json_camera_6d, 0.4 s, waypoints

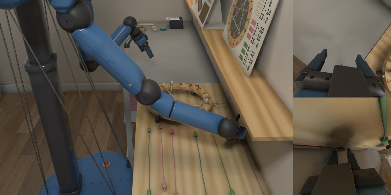R 401 148 1240, 47 16 87, -82 -29 50, 32. L 1 -272 1704, 42 61 67, 47 48 -73, 94. Base. Camera 1578, -2 -85 -53
{"right": {"position": [0.401, 0.148, 1.240], "rotation": [-0.330, 0.944, 0.007, -0.818, -0.290, 0.496], "gripper": 0.032}, "left": {"position": [0.001, -0.272, 1.704], "rotation": [0.776, -0.624, 0.089, 0.474, 0.485, -0.735], "gripper": 0.094}, "base": [0.000, 0.000, 0.000]}

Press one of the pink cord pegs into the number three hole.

{"right": {"position": [0.401, 0.153, 1.243], "rotation": [-0.328, 0.945, 0.002, -0.818, -0.285, 0.500], "gripper": 0.000}, "left": {"position": [0.001, -0.272, 1.703], "rotation": [0.776, -0.624, 0.089, 0.474, 0.485, -0.735], "gripper": 0.094}, "base": [0.000, 0.000, 0.000]}
